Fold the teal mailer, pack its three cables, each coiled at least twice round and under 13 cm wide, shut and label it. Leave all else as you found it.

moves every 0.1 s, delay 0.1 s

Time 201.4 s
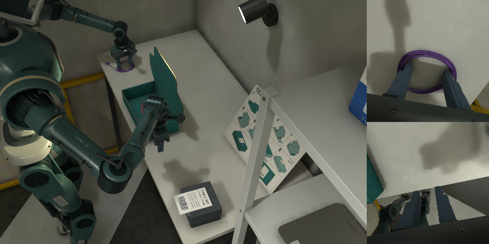C547 R478784484500600500542500409024e454725413 L428810632500600500428500431048e360728630

L501501499500445499500
L502500498500445499500
L502500499500445500500
L501501500500445500500e501502499
L500501500500445499500
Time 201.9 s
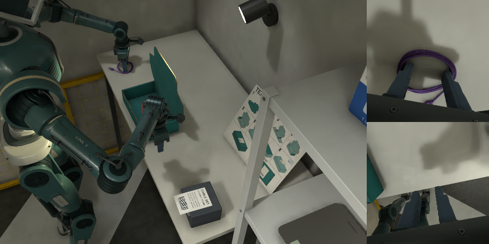C547 R478784484500600500542500409024e454725413 L429810632500600500523500403048e359730629

L501500500500445499500
L501500500500451500488
L501500500500476500500
L500497500500503500490
L500488500500518500500
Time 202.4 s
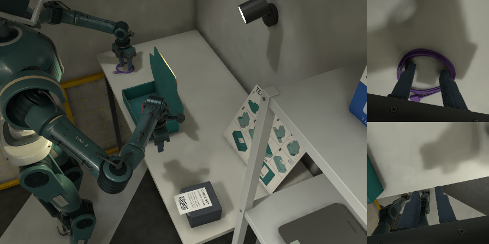C547 R478784484500600500542500409024e454725413 L430810632500600500581500441034e359732628

L499481500500521500512
L497479499500516500500
L494481497500510500522
L493483497500507500500
L492484497500507500517
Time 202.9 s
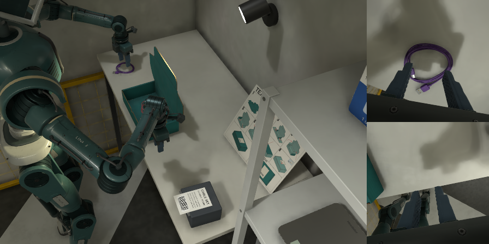C547 R478784484500600500542500409024e454725413 L428801631500600500561500421059e355727631

L493484497500507500500
L493484497500506500516
L493484497500506500500
L493485497500506500517
L493488496499506501500
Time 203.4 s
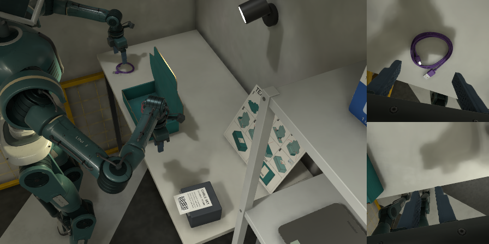C547 R478784484500600500542500409024e454725413 L424792629501600500551500414089e350722633

L492493497499506501517
L493497497500507500500
L493499497500506500500
L496500498500504500500
hold
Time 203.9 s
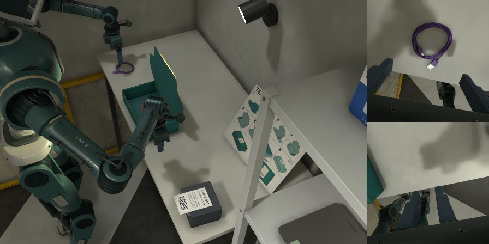C547 R478784484500600500542500409024e454725413 L420789627500600500541500409110e347720633

hold
hold
L505505501500490500485e506501500
L511510501500480500471e512506498
L514512501500477500500e514508497
